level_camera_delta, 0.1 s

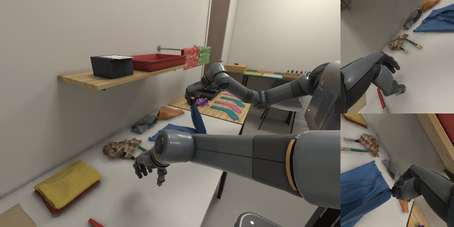R 128 322 815, -2 97 23, -98 -7 20, 0, tips 15 38 124, 24 51 125, 6 51 126, -13 47 121. L -48 415 371, 0 100 -1, 69 -1 -73, 47, tips 17 -15 123, 26 -79 125, 6 -79 124, -15 -78 121. Base. Camera 1317, 1 43 90, 100 -2 0

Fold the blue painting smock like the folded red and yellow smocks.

R497500495500501500500t508543476i498477487m500483490r499500500 L500500500t500501500i500500500m500499500r500500500
